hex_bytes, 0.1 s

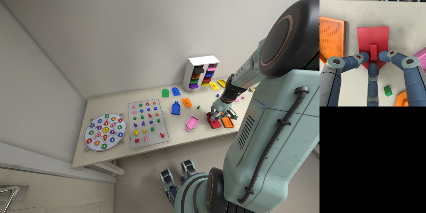R 338 571 358, -2 100 -8, -96 0 29, 18, tips 0 -17 146, 18 11 147, -12 7 146. Base. Camera 612, 0 79 61, 100 0 0

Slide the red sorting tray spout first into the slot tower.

81B7FA7BF7DF7CD8C6C458008008007E97E98017F17FE80B800800800
